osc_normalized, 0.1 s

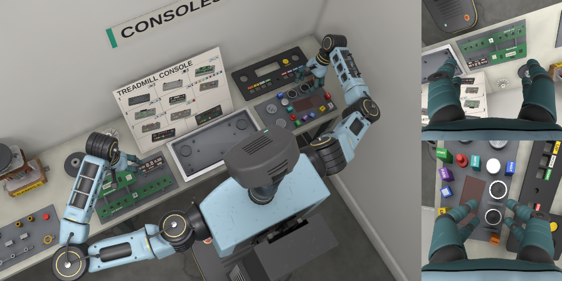R 439 -484 69, -8 37 -93, 98 19 -1, 44, tips 19 -30 131, 19 31 131, -19 32 131, -19 -31 131. L 354 321 257, 0 0 -100, 27 96 0, 112, tips 19 66 131, 19 -66 131, -19 -66 131, -19 66 131. Base. Camera -118 229 1435, 34 -17 -92, -45 -89 0

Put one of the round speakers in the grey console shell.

[-0.001, 0.000, -0.011, 0.000, 0.000, 0.000, 0.13, 0.000, 0.000, 0.000, 0.000, 0.000, 0.000, 0.000, 0.000, 0.000, 0.000, 0.000, 0.000, 0.000, 0.000, 0.000, 0.000, 0.000, 0.000, -1.00, 0.000, 0.000, 0.000, 0.000, 0.000, 0.000, 0.000, 0.000, 0.000, 0.000, 0.000, 0.000, 0.000, 0.000, 0.000]
